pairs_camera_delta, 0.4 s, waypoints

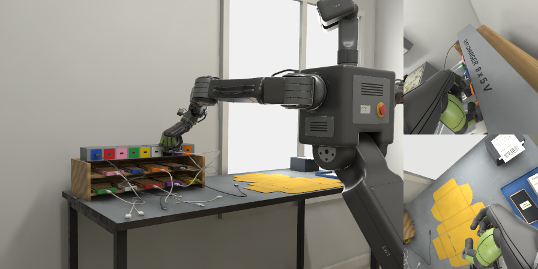R 550 -44 1873, -73 44 -53, -5 74 67, 8, tips 17 30 107, 18 64 108, 6 44 74, -10 40 66, -21 39 59. L -131 78 1584, -12 99 8, 80 5 60, 3, tips 17 -33 106, 18 -58 108, 6 -45 62, -10 -44 55, -22 -42 51. Base. Camera 303, 1 -100 -5

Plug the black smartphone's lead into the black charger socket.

R: position x=+0 y=+0 z=+0 grip=+1 thumb thumb_x=+0 thumb_y=+0 thumb_z=+0 index index_x=+0 index_y=+0 index_z=+0 middle middle_x=+0 middle_y=+0 middle_z=+0 ring ring_x=+0 ring_y=+0 ring_z=+0 little little_x=+0 little_y=+0 little_z=+0 | L: position x=-4 y=-1 z=+7 rotation rx=-0.1 ry=-3.6 rz=-0.2 grip=-3 thumb thumb_x=+5 thumb_y=-25 thumb_z=-14 index index_x=+7 index_y=+25 index_z=-21 middle middle_x=+0 middle_y=+0 middle_z=+0 ring ring_x=+0 ring_y=+1 ring_z=+1 little little_x=+0 little_y=+0 little_z=+1 | base forward=+0 left=+0 turn_left=+0.0
